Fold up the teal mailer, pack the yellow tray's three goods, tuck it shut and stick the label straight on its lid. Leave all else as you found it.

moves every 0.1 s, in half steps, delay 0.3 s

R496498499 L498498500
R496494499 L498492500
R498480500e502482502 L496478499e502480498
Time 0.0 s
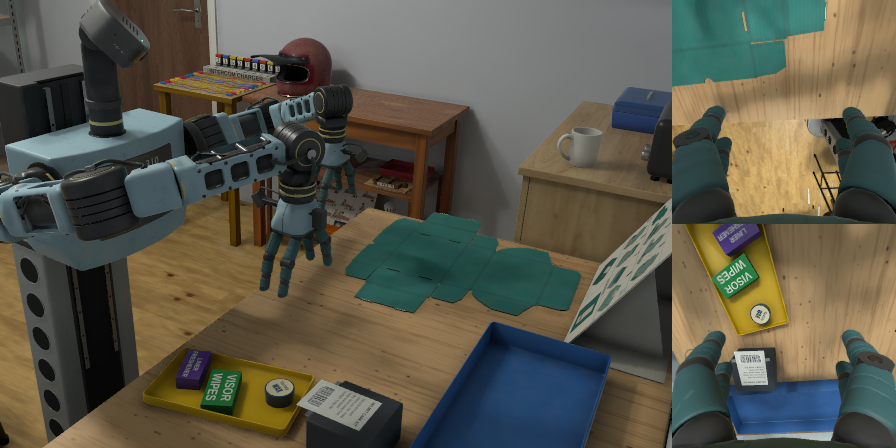C525 R486641510500600500555500584112t519434631i519566631m481566631r481434631e418597477 L500651620500600500446500416112t519566631i519434631m481434631r481566631e458625677

R498462500e502464502 L496460499e500462500
R498444500e502448502 L496444499e502446498
R496436499e502442502 L496436499e502442498
R496438499e502442502 L498438500e502440498
R496448499e502446500 L498448500e500442500
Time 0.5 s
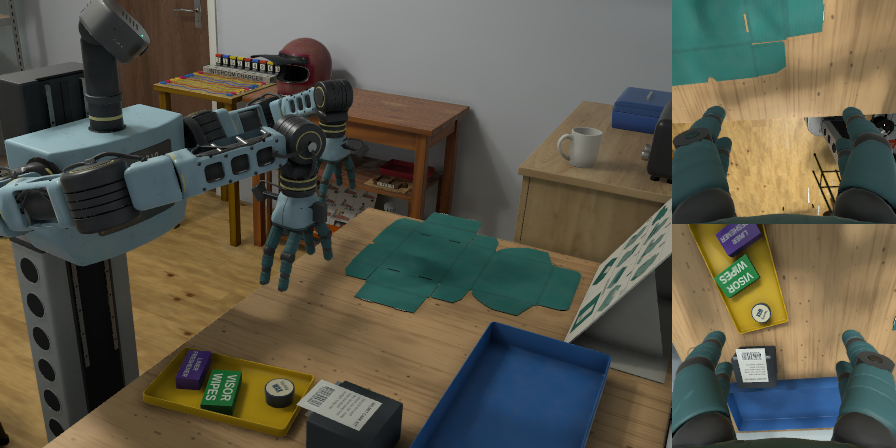C525 R487637510500600500555500584112t519434631i519566631m481566631r481434631e418595477 L500647620500600500446500416112t519566631i519434631m481434631r481566631e458622677

R496466499e500462500 L498466500e496458499
hold
hold
R498498500
hold
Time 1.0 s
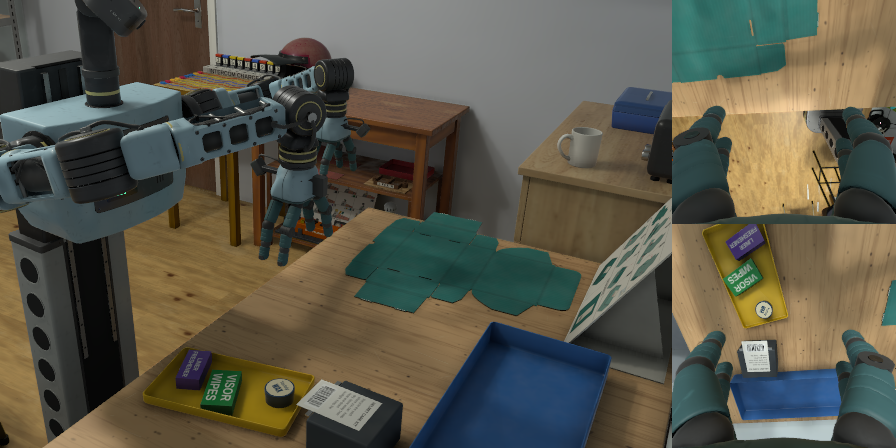C525 R486626510500600500554500584112t519434631i519566631m481566631r481434631e418583477 L500637620500600500446500416112t519566631i519434631m481434631r481566631e458611677

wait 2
B500503500
B498509500
B497517501
B495526502
B494534502
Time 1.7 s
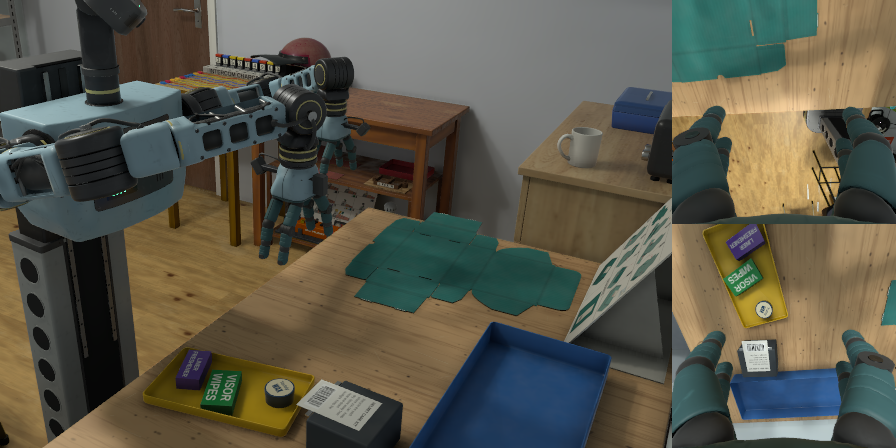C525 R486626510500600500554500584112t519434631i519566631m481566631r481434631e418583478 L500636620500600500446500416112t519566631i519434631m481434631r481566631e458610677

B492540502
B491546503
B490552503
B490556503
B489559503
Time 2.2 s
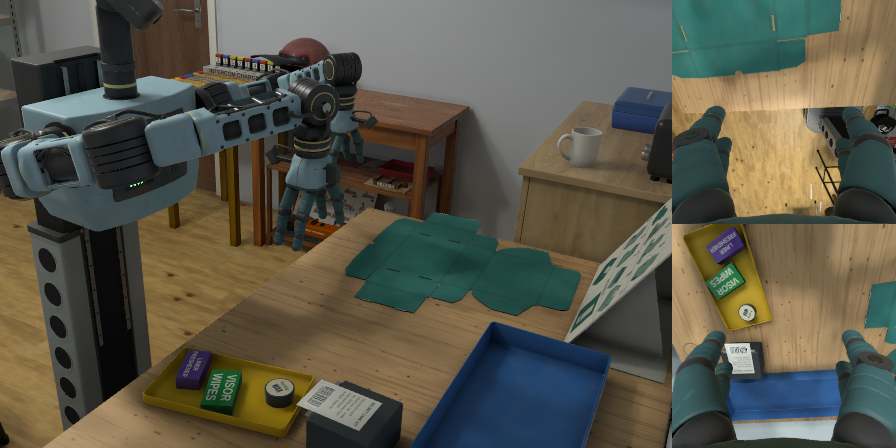C525 R493626524500600500554500584112t519434631i519566631m481566631r481434631e424583492 L505636634500600500446500416112t519566631i519434631m481434631r481566631e463610692

B488561503
B488562503
B488561504
B489560504
B489558503
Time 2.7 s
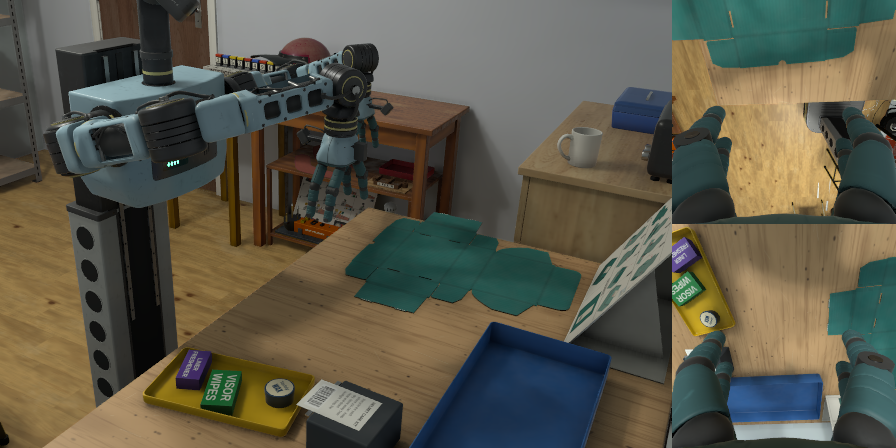C525 R505626555500600500553500585112t519434631i519566631m481566631r481434631e437583521 L516636665500600500447500415112t519566631i519434631m481434631r481566631e473610721

B490554503
B491549503
B492544502
B493538502
B494530502
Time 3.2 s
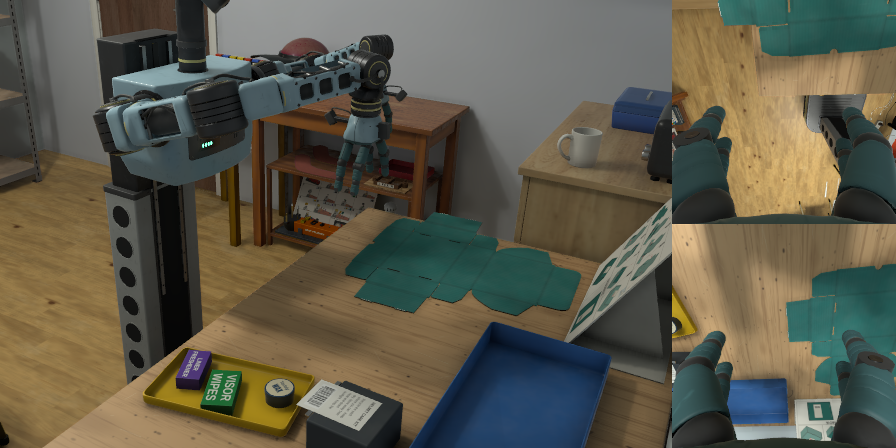C525 R517626586500600500552500585112t519434631i519566631m481566631r481434631e449583552 L527636697500600500448500414112t519566631i519434631m481434631r481566631e484610752

B496522501
B497514500
B499507500
hold
hold
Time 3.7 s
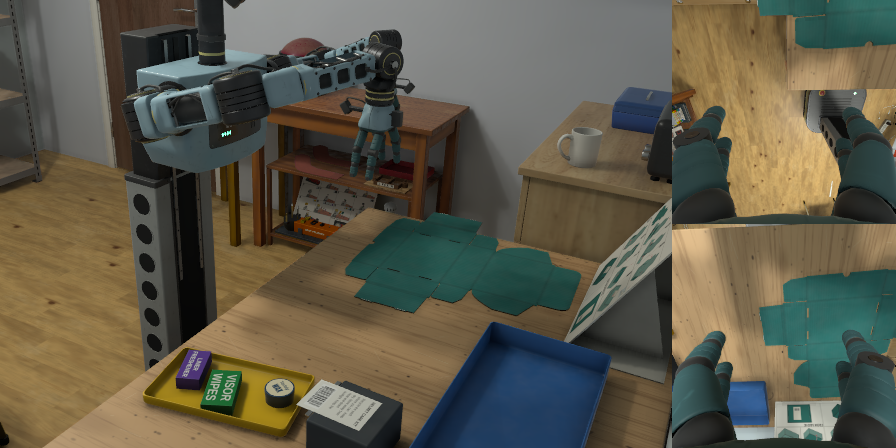C525 R524626605500600499551500586112t519434631i519566631m481566631r481434631e456583570 L533636716500600500449500414112t519566631i519434631m481434631r481566631e490610771

hold
hold
hold
hold
hold
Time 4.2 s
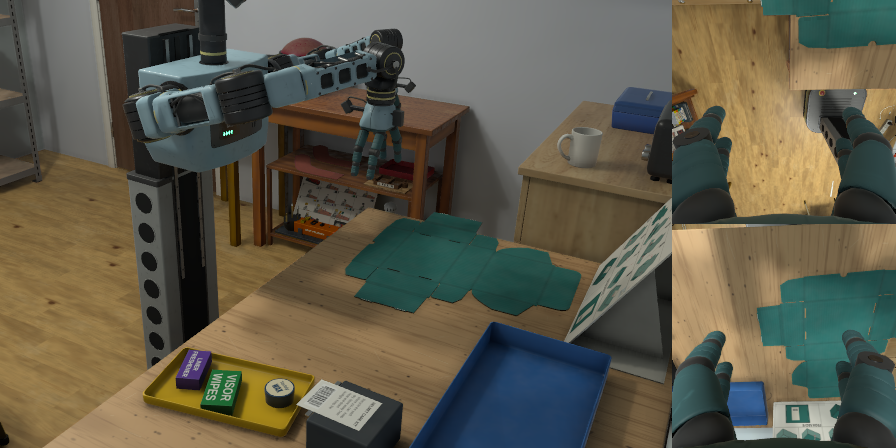C525 R525626606500600500551500586112t519434631i519566631m481566631r481434631e457583571 L534636716500600500449500414112t519566631i519434631m481434631r481566631e490610773

hold
hold
L500500502498504500500
L505500505496510501500
L511502508492518500500e498510498
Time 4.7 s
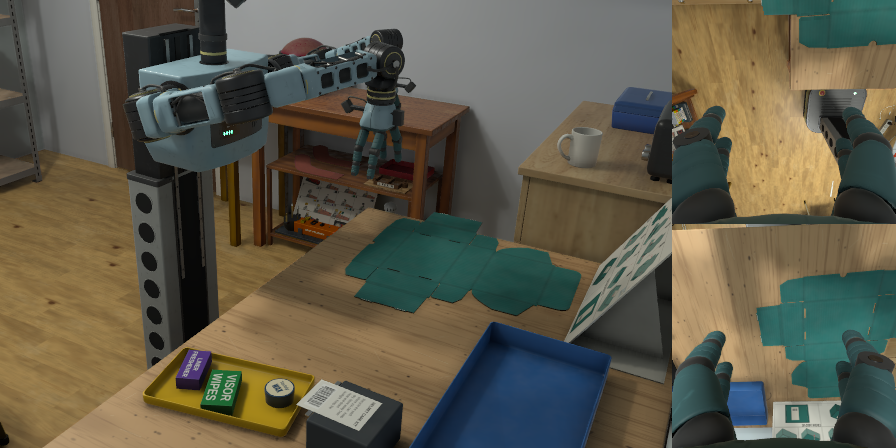C525 R525626606500600500551500586112t519434631i519566631m481566631r481434631e457583572 L534636717500600500449500414112t519566631i519434631m481434631r481566631e490610773

L518506512490528500500e498520498
L524510515484540499500e494530499
L530516516480550498500e497536495
L536522515476560497500e500546492
L540528512472568495500e502550488
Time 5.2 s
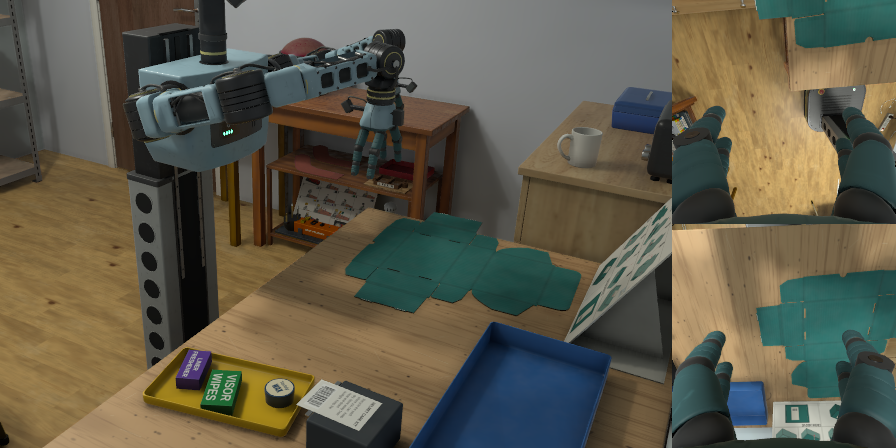C525 R525626607500600500551500586112t519434631i519566631m481566631r481434631e457583572 L536637718499600496442496419112t519566631i519434631m481434631r481566631e490611773

L544536506467578490500e507554483
L547544499464588485500e512558478
L549550487461596478500e520564469
L552554471461602472500e530566459
L551556455460608466500e538564450
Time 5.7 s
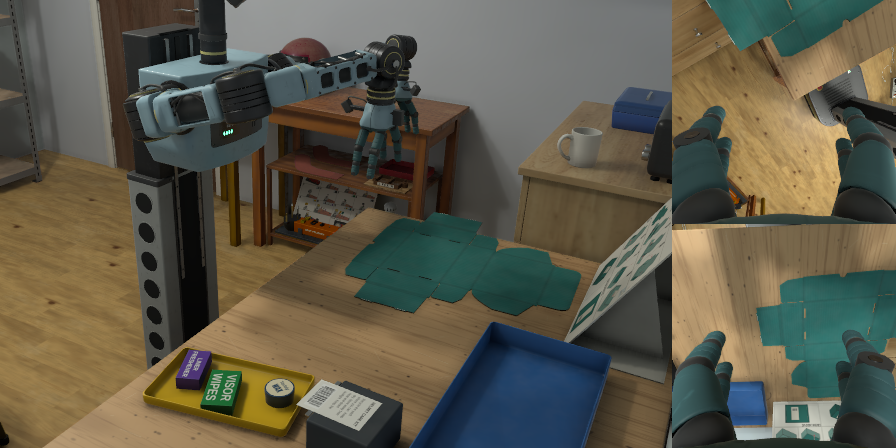C525 R525626607500600500551500586112t519434631i519566631m481566631r481434631e457583572 L544642720495598480413486453112t519566631i519434631m481434631r481566631e490620771

L552554439459612460500e545558444
L552550422460614454500e553550437
L550544410461616450500e560540432
L547536401463614446500e563530428
L544526396466612445500e563518427
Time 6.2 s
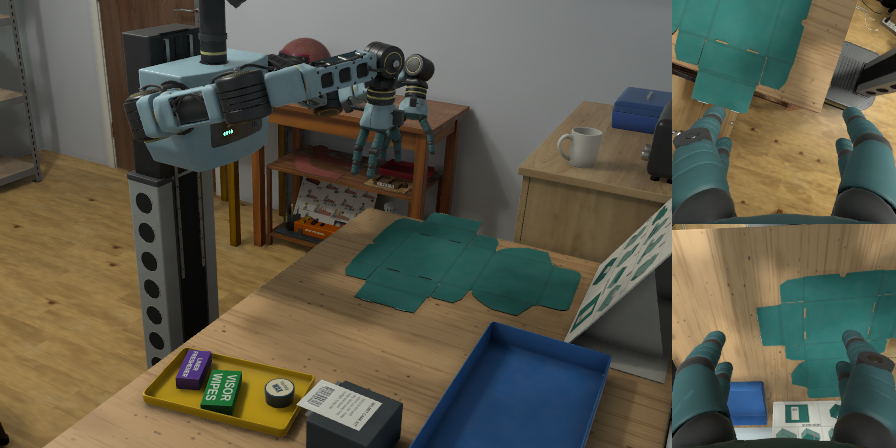C525 R525626607500600500551500586112t519434631i519566631m481566631r481434631e457583572 L555653714488590458404500527112t519566631i519434631m481434631r481566631e496633763

L540516396468606445500e563508428
L536508399472598446500e558498432
L530502408477590449500e553492437
L526496419480580453500e546488442
L519492430486568459500e540484451
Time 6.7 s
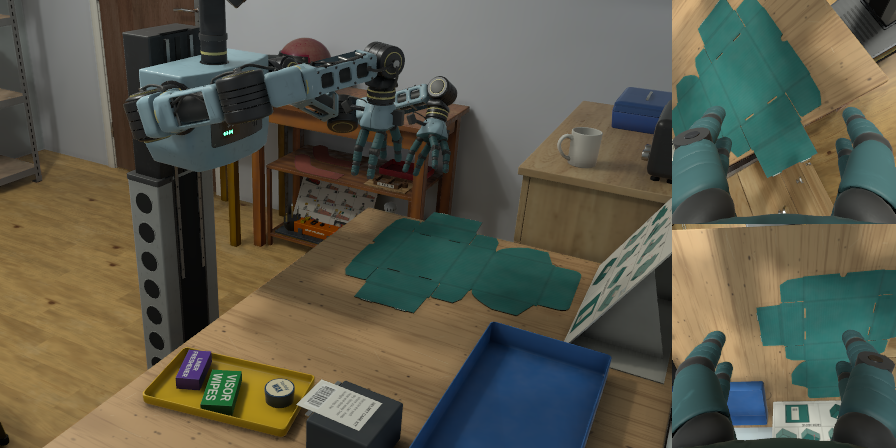C525 R525626606500600500551500586112t519434631i519566631m481566631r481434631e457583571 L565661693478582447460541582112t519566631i519434631m481434631r481566631e508639748

L515490444488556465500e532484459
L512490460491542474500e524486470
L507492473493528482500e516490479
L503494484496516489500
hold
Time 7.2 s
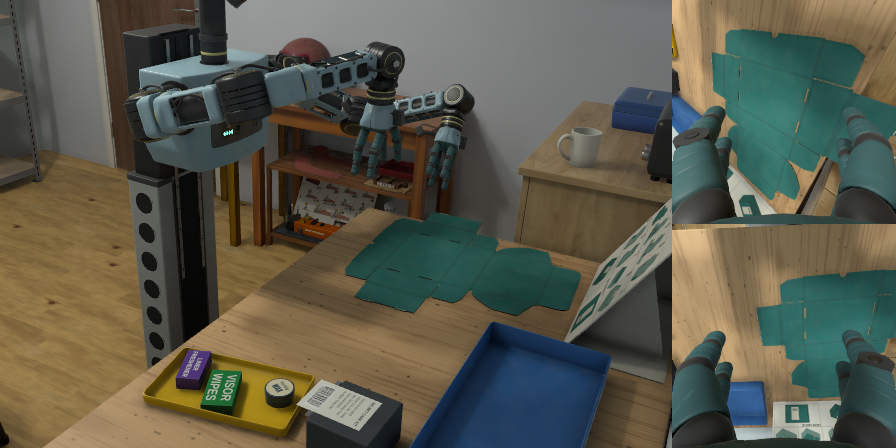C525 R525626606500600500551500586112t519434631i519566631m481566631r481434631e457583572 L570661677474582449523556579112t519566631i519434631m481434631r481566631e517637736

hold
L496498499
hold
hold
hold
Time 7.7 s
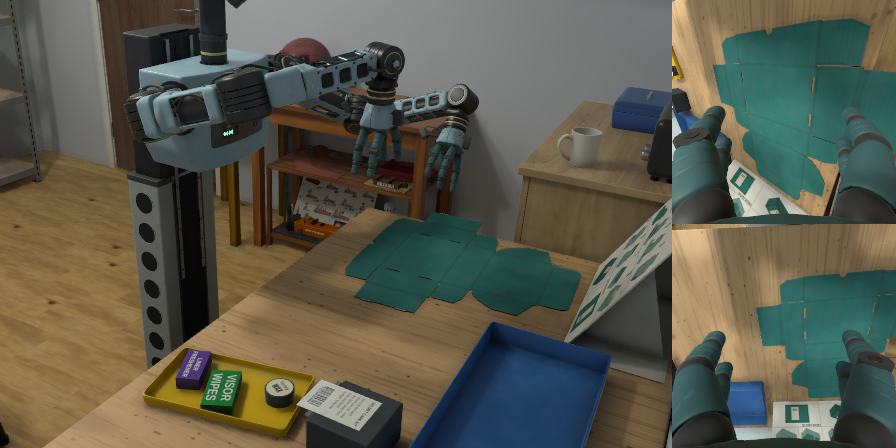C525 R525626607500600500551500586112t519434631i519566631m481566631r481434631e457583572 L571660673474583450538556573112t519566631i519434631m481434631r481566631e519635734

hold
L496498501
L494498501
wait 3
R500516500507498495500t500502500i500498500m500498500r500502500 L496516497t500498500i500502500m500502500r500498500
R504536501516498491500t500512500i500488500m500488500r500512500 L496542497t500488500i500512500m500512500r500488500
R512572500532496484500 L496580497t500488500i500512500m500512500r500488500
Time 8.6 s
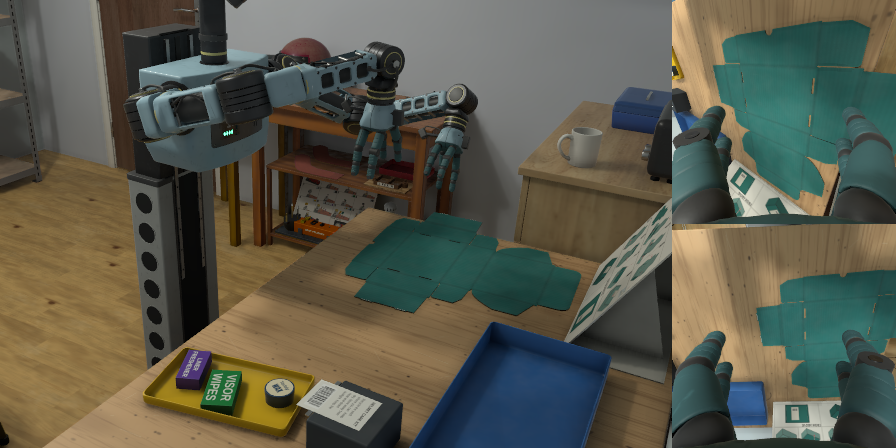C525 R525626607500600500551500586112t519434631i519566631m481566631r481434631e457583572 L571660673475583450538556574112t519566631i519434631m481434631r481566631e519636734

R520602500545494478500t500511500i500489500m500489500r500511500 L498606498502498500500t500489500i500511500m500511500r500489500
R525628499552492473500t500511499i500490499m500490499r500510499e466602434 L498606500t500489500i500511500m500511500r500489500
R529644499554492472500t500511500i500489500m500489500r500511500e464614444 L496584499t500489500i500511500m500511500r500489500e491518494
R528650501548494475500t500511500i500489500m500489500r500511500e470612466 L496550501t500489500i500511500m500511500r500489500e493512495
R530652504537496479500t500512500i500488500m500488500r500512500 Lt500489500i500511500m500511500r500489500
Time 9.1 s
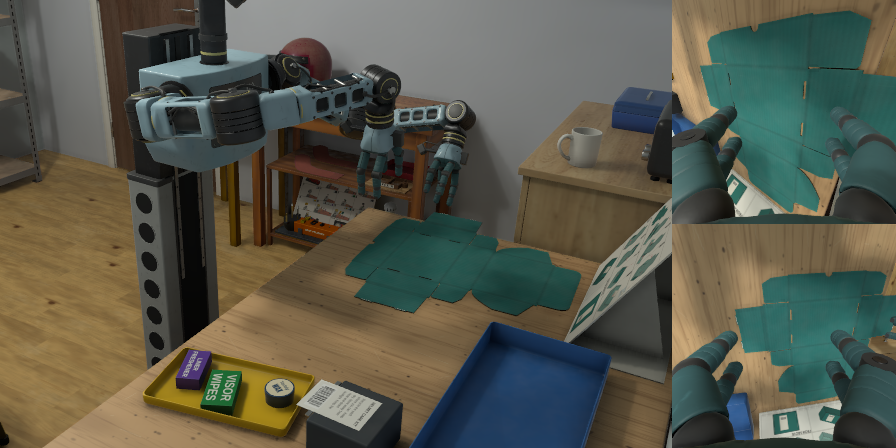C525 R528638607509598518548480585090t519447631i519553632m481553632r481447632e455590565 L571673673474583450538556574090t519553631i519447631m481447631r481553631e517639734

R530648504528500483500t500512500i500489500m500489500r500511500 Lt500489500i500511500m500511500r500489500
R528638503521500488500t500512500i500489500m500489500r500511500 Lt500489500i500511500m500511500r500489500
R522612504514500490500t500512500i500488500m500488500r500512500 Lt500488500i500512500m500512500r500489500
R514580503509500494500t500505500i500488500m500488500r500512500 Lt500493500i500512500m500512500r500488500
R508546502t500505500i500494500m500494500r500506500 Lt500494499i500505499m500505499r500495499
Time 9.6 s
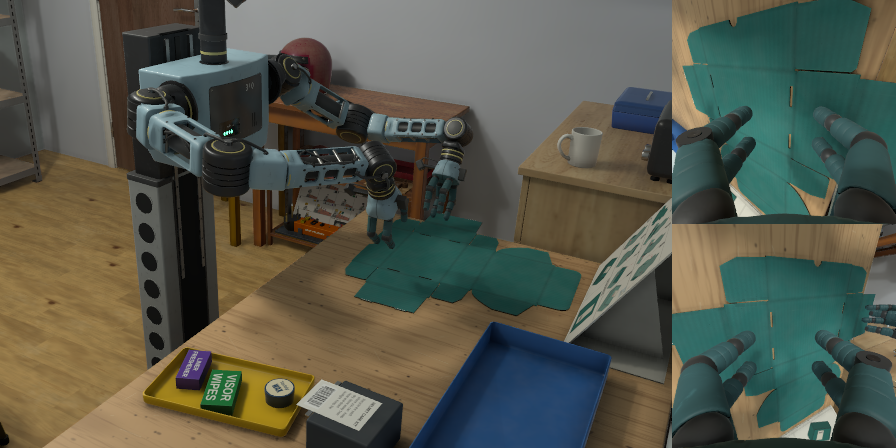C525 R535669608522586545539449577055t519466631i519537631m481537631r481463631e450613559 L571682673475583450537556574056t519535631i519462632m481462632r481538632e515642733

R502520500t500503500i500494500m500494500r500506500 Li500506499m500506499r500494499
Rt500507499i500492498m500492498r500508498 Lt500496499i500505499m500505499r500495499
Rt500501499i500498499m500498499r500502499 Lt500491497i500514496m500514496r500486496
Rt500499500i500499500m500499500r500501500 Lt500497500i500505499m500505499r500495499
Rt500498501 Lt500492498i500513496m500513496r500487496
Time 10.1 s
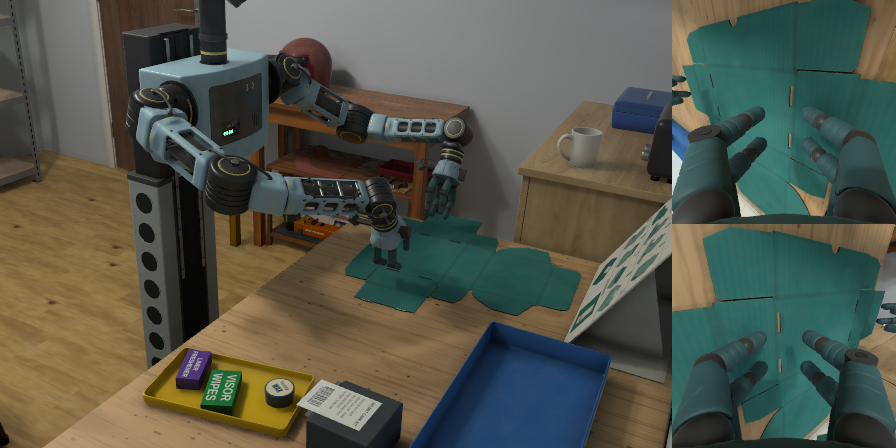C525 R538682609525583550537444574033t519476631i519525632m481525632r481475632e451623563 L571682673475583450537556574034t519524631i519474631m481474631r481526631e515642733

Lt500504502i500495502m500495502r500505502
hold
R496496499
hold
Lt500501500
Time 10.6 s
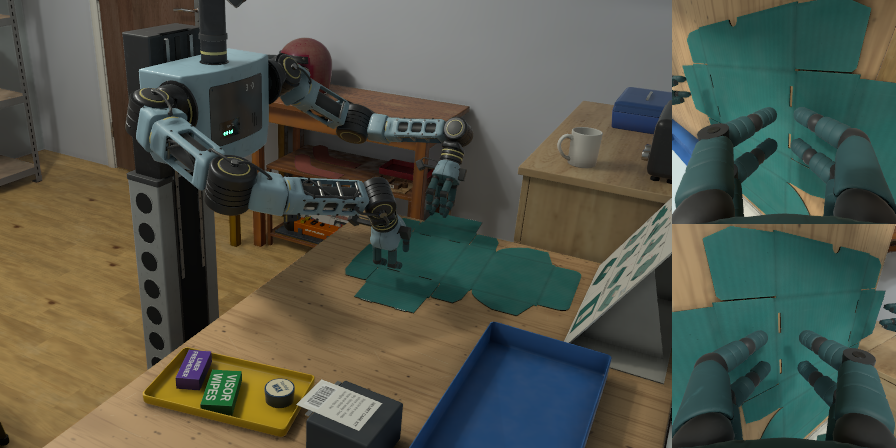C525 R538682609525583550537444574030t519477632i519523631m481523631r481477631e451623563 L571682673475583450537556574019t519519630i519483629m481483629r481517629e515642733

R496498499
Li500499500m500499500
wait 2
R496518501 L496518501
R497536504e506512511 L495536503
R497548504 L493548505
R497548504 L495548503
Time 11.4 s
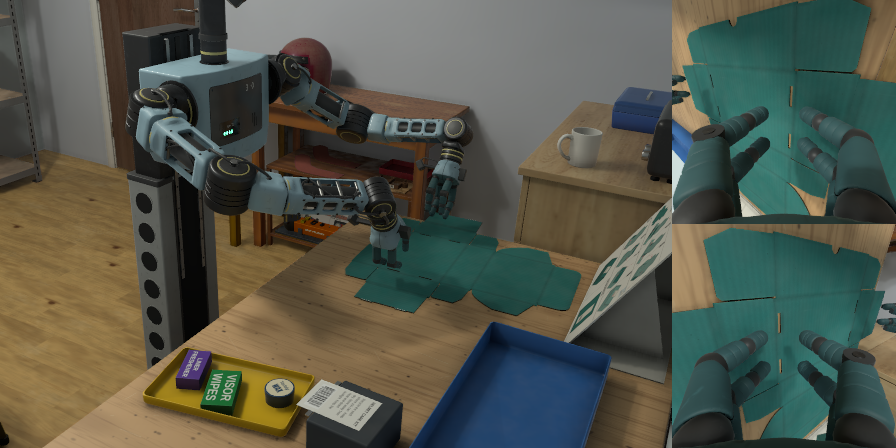C525 R538682609525583550537444574030t519477632i519523631m481523631r481477631e450623562 L571682673475583450537556574030t519523631i519477631m481477631r481523631e515642733

R496540501 L495540503
R496530499 L496530501
R496518499
Rt500499500r500499500
Rt500497500 Lt500502501r500502501
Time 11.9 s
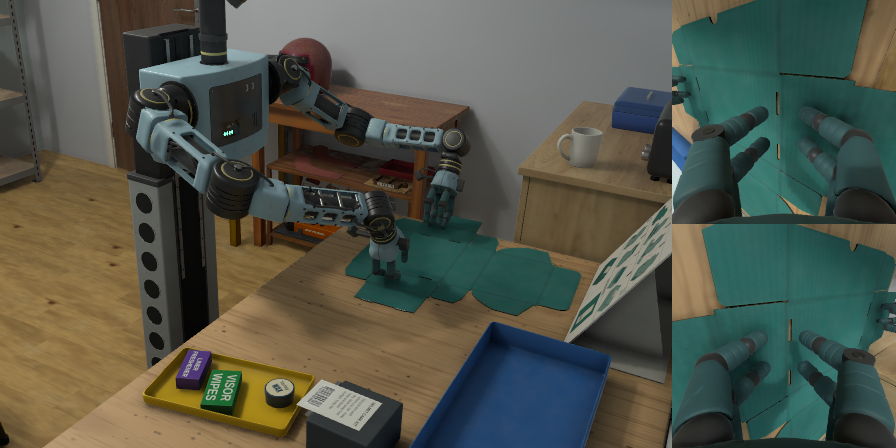C525 R538690610525583550537444574030t519477632i519523631m481523631r481477631e451626564 L570691674474583450537556574030t519523631i519477631m481477631r481523631e514644733

Rr500496501 Lt500503501r500503501
Rt500495501r500495501 Lr500504501
Rt500494502r500494502 Lt500504501
R497504504r500493502 Lt500505501r500505501
R493502505t500493502 L492502500
R477502512500502500500r500493502 L478502506498502500500t500506502r500506502
R455504524t500493502r500493502 L458502518
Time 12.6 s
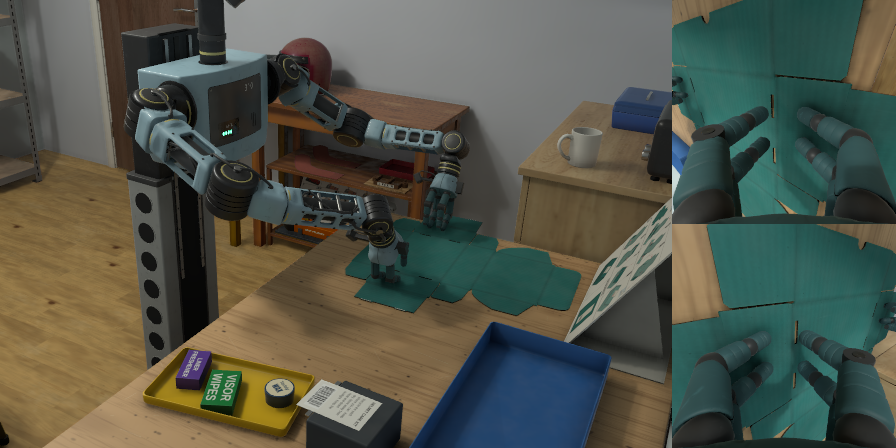C525 R537692609525583550537444574027t518480630i519523631m481523631r481480630e451627565 L570692674475583451537555574027t518521630i519477631m481477631r481521630e514644732

R430504534500504500500r500492502 L438502527498504500500r500506502
R415504539t501493502e456494455 L423504532500504502500t500506501
R408506535502504500500t501493502e452490454 L417504529500504502500r500506501
R405506529r500492501 L412504522500504502500t501506501
R403506516502502502500t500493501 L412504512t501506501r500506501
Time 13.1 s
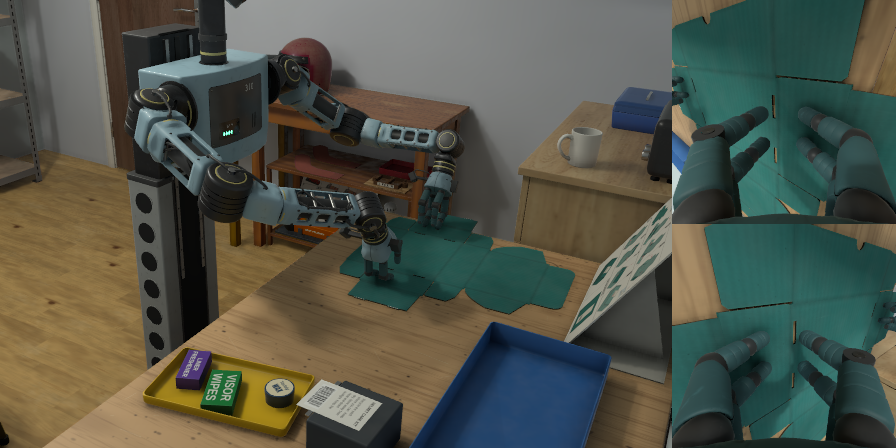C525 R532691612526583549538445574028t518478631i519523631m481523631r481478631e447627561 L565691676475583450538556574028t518522631i519477631m481477631r481522631e510645738

R404506502502502502500 L411504497500504502500t501506502
R407506484502502502500t500492501 L414506480t500506502r500506501
R411506465 L418506462500504502500
R418508448 L423506445t500507501
R427508435 L429506434
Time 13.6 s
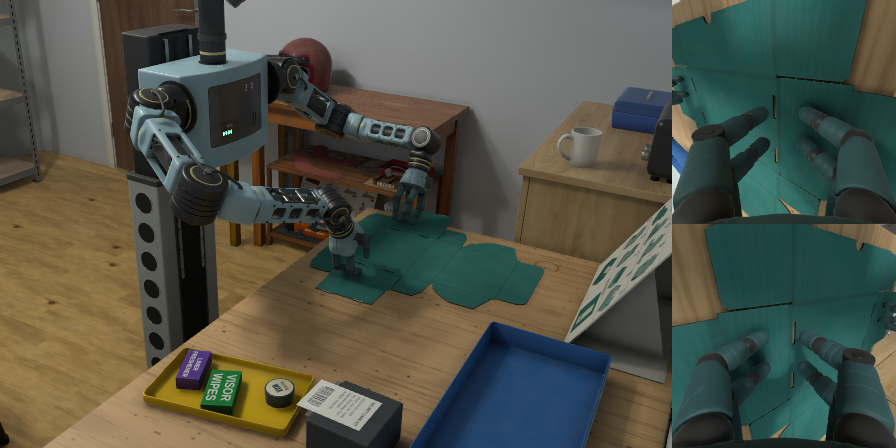C525 R514691617528583548540444573029t519478631i519523631m481523631r481477631e436624552 L549691681474583451540556573029t519522631i519477631m481477631r481523631e500645751

R435508426500500502500e424484471 L437506425500502502500
R444508420e427482476 L444506418
R451506415e430482481 L449506413
R454506412e430484485 L452506411
R456506412e431486489 L454506410
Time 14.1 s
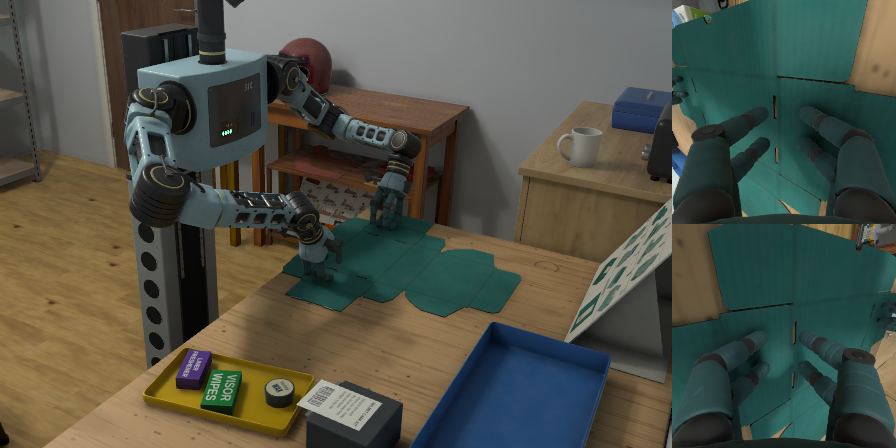C525 R498691608528583549541444572030t519477631i519523631m481523631r481477631e420622544 L534691671473583452541555573030t519523631i519477631m481477631r481524631e496647752

R456506412e434486492 L454506410
R459506417e442488495 L457506416r500505502
R463506426t500493502e452488497 L461506425t500506502
R470498445502500500500 L470498445
R478484467 L479484470498500502500
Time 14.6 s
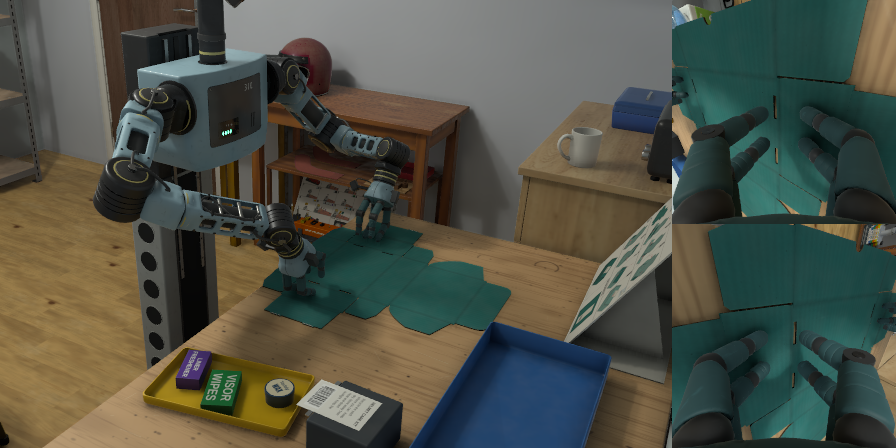C525 R488691590528583548541444572030t519477631i519523631m481523631r481477631e405618541 L524691653473583452541555572030t519523631i519477631m481477631r481524631e497653743

R459472482511500494500 L475470512488500508500r500504501
R419462489525500486500r500497501 L459462563473500515500r500501500
R381462492537500479500t500503499r500504500 L442462603459500521500t500497499r500497499
R365466492543500476500t500506498r500506499 L434468620455500522500t500495498r500496499e390452626
R389476493537500479500 L446476600464500520500
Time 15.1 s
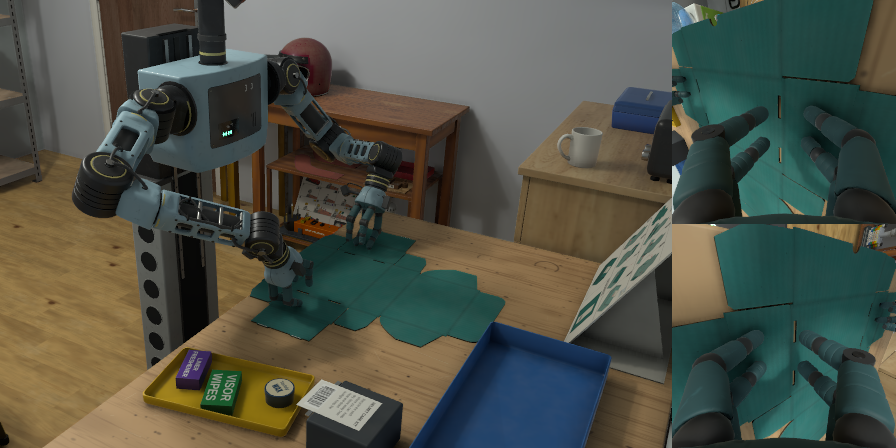C525 R482689580528582550541442571035t519471633i519523631m481523631r481472632e396616541 L518689644472582451541557572035t519528633i519477631m481477631r481527632e498656737

R436486494 L468486561477502512500t500497499
R474494495511500494500
Rt500501500
hold
hold
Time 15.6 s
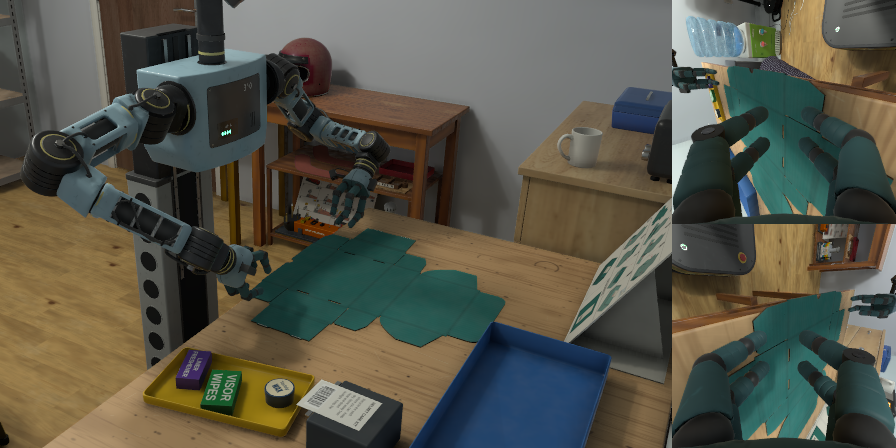C525 R460683579539563567531422555031t519476631i519523631m481523631r481476631e374608546 L508683663462563432531578555031t519524631i519477631m481477631r481524631e480649759

hold
hold
R500500502 L500502502
R499500504
R499500504
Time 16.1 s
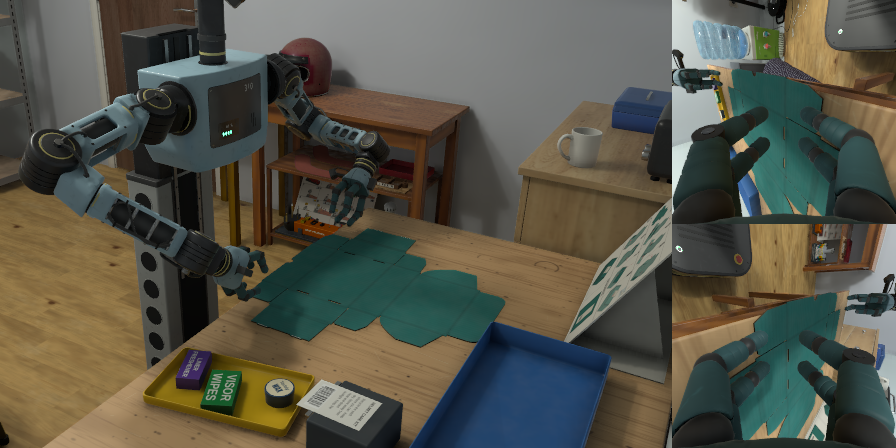C525 R459683579539561569531421553030t519477631i519523631m481523631r481477631e373608546 L507683664461562432531579553030t519523631i519477631m481477631r481524631e479648759

hold
hold
hold
R503516507498500500500 L499518504
R506534511 L499534504502498500500
R509546516496498501500 L498546502
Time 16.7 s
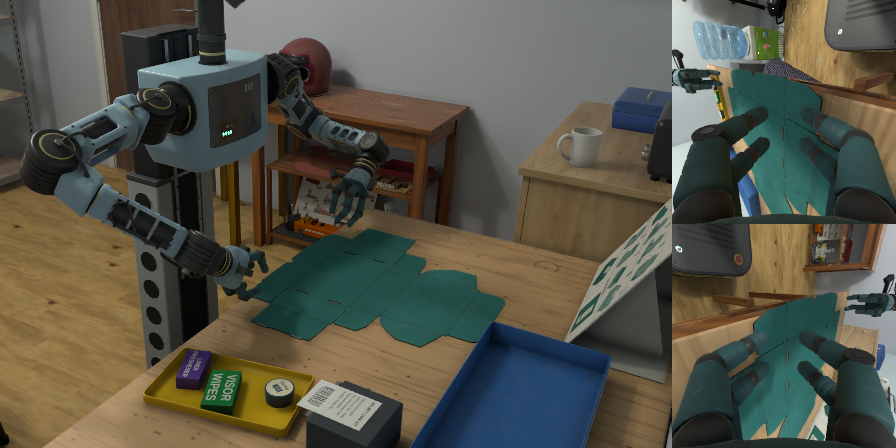C525 R459683579539561569531421553030t519477631i519523631m481523631r481477631e373608546 L508683664461562432531579553030t519523631i519477631m481477631r481524631e479649759

R511546518 L497546495502498498500
R510532520 L492534488
R510518522 L489520484
R507508518 L489508486
R506504513 L492504490
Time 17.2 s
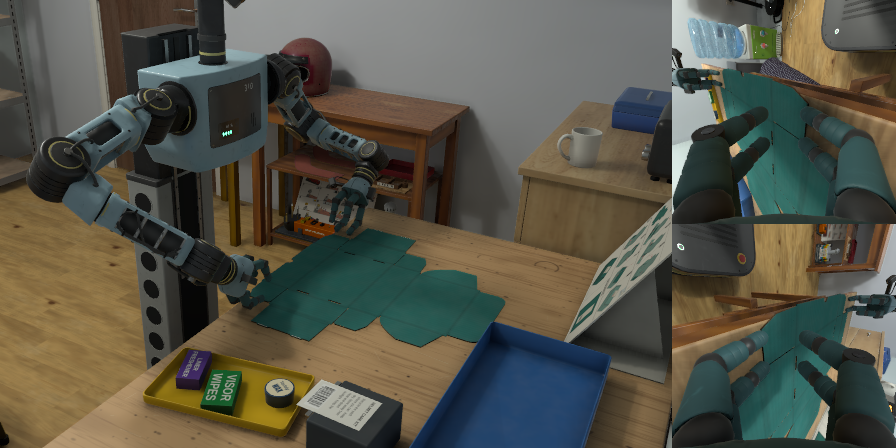C525 R461690581538563568530422555030t519477631i519523631m481523631r481477631e377611545 L507690663462562432530578554030t519523631i519477631m481477631r481524631e478650758

hold
Lt500500501
hold
Rt500500501
Rr500500501
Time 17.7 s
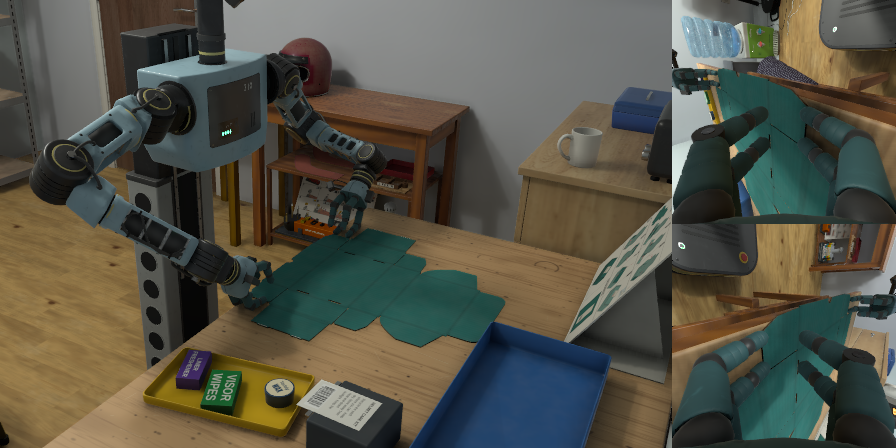C525 R462691583538564567531423556030t519477630i519523631m481523631r481477631e379612544 L507691662463564433531577555030t519523630i519477631m481477631r481523631e478651758

hold
R504500511507500495500 L493500493493500505500
R504492511516500493500 L495492493486500510500
R504478511527500487500t500500501 L495478493475500516500t499500501r500500501
R504460513538500481500 L493460493461500521500
R508442522539500479500r500504500 L487444483459500521500i500501500m500501500
R517432538530500481500t500507498i500496499m500496499r500509498 L476434467468500516500t500490497i500508498m500508498r500487497
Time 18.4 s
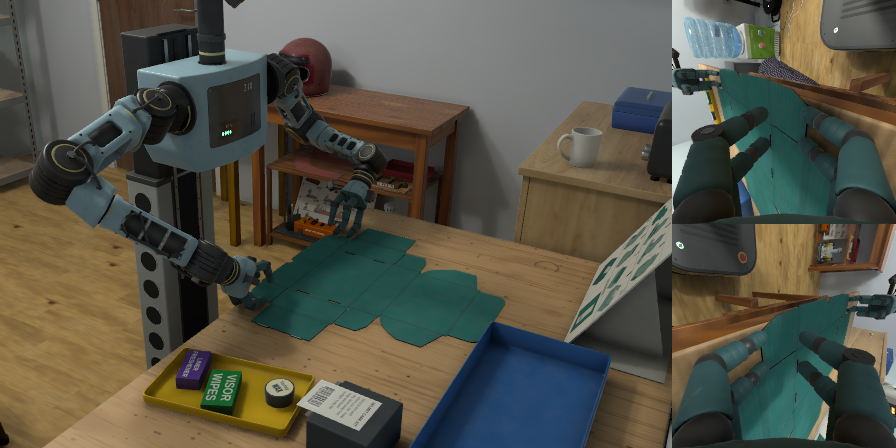C525 R462691583539562568530422554031t519476631i519523631m481523631r481476631e378612545 L507691662462562432530578554031t519524631i519477631m481477631r481525631e478651757

R530436559t500512497i500490497m500490497r500516496 L465440447t500487497i500510497m500510497r500484496
R540454577t500511497i500489496m500489496r500515496 L457456429491500506500i500510497m500510497r500486496
R543476584500500500500t500505499i500490497m500490497r500509498 L456478422502500500500t500497500i500508498m500508498r500492499
R541496581486500508500t500500501r500505499 L456496422514500492500t500501501i500506498m500506498r500496500
R540514581475500516500i500497499m500497499r500501500e549516487 L456514422525500486500i500503499m500503499
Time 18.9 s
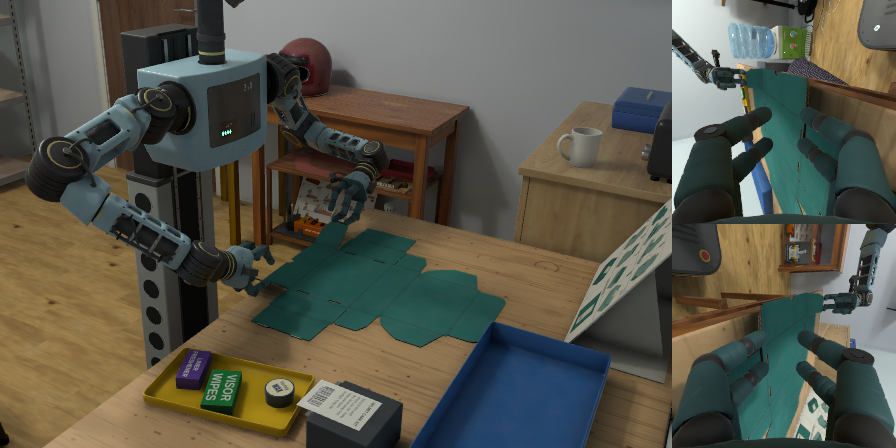C525 R463679586544545578522411539023t519480629i519519630m481519630r481480629e377611545 L505679659456544422522590538020t518518629i519482630m481482630r481518629e476653756

R538528577466500520500t500493503i500503501m500503501r500496502e568516485 L457528427534500482500t500507503i500498501m500498501r500505502
R538536568464500518500t500488504i500513504m500513504r500484506e580516485 L462538432534500480500t500511504i500487504m500487504r500518506
R533544559467500514500t500489503r500486504e584516488 L469546441532498482500t500510503r500517505
R525546548476502510500t500490502 L474548454523498484500t500509502r500511503
R516542534485502505500t500493502r500496501 L481544470t500506501r500504501
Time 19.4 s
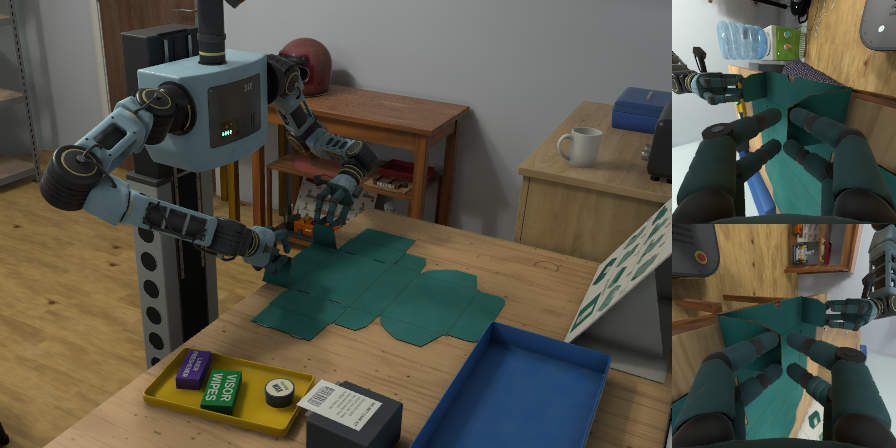C525 R472680602540555573528417548008t519486628i519510628m481510628r481490627e385615543 L496679643458555428527584548008t518514628i519490627m481490627r481508627e482657749

R508532520t500496501 L489532484
Ri500501500m500501500 L493518493
R499504504 L498504500500500500500
R498494500t500497501 L500492502r500501500
R492476488 L506474513
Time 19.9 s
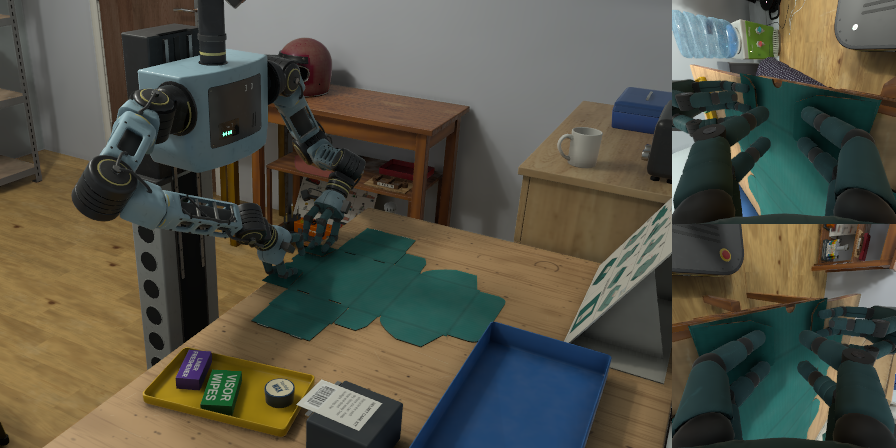C525 R478688611536569563534428560031t519475631i519523631m481523631r481477631e398618541 L491689634465569437534572560030t518524631i519477631m481477631r481523631e485661740

R483452472 L513450529
R474440456 L522442547
R466446445t501500500 L527446560t501500500
R464460434t500501500 L534462568e502462551
R461476429t500502500 L539476573t500498500e494460554
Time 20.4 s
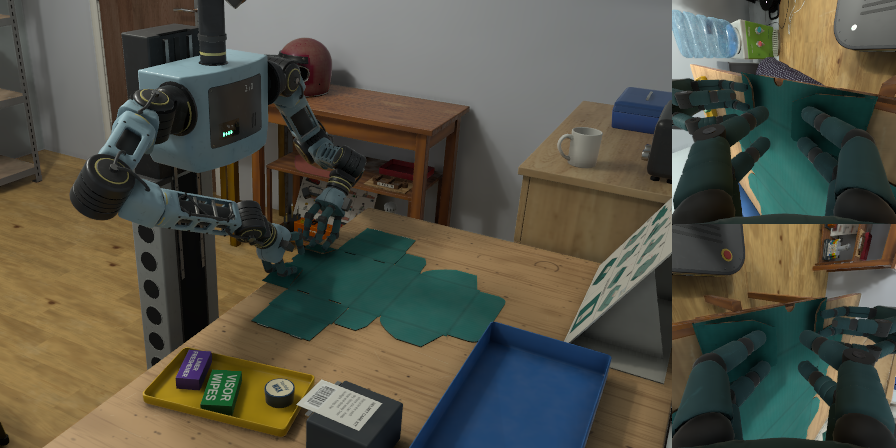C525 R477686609536570562534428561033t518474632i519523631m481523631r481477631e396617541 L492686636465569437534572561032t518525632i519477631m481477631r481523631e486660742

R472484423 L548484566
R495486420504500499500t500502500 L566486551498500502500
R529488410t500501500 L593488526495500503500
R568496399507500497500t500501500 L622496501493500505500
R594502390509500496500t500500499 L644502483491500504500
